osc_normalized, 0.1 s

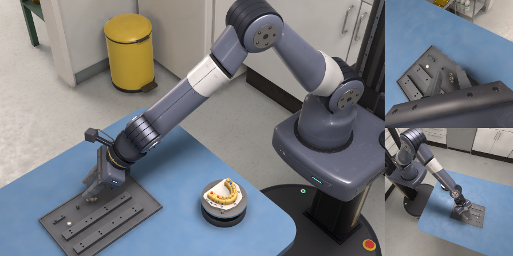R 681 -220 58, 56 -34 -76, -53 -85 -1, 34. Base. Camera 985 540 1061, -45 -54 -72, -77 64 0

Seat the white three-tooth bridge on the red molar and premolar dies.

[0.005, 0.006, -0.060, 0.000, 0.000, 0.000, 0.40, 0.000, 0.000, 0.000]
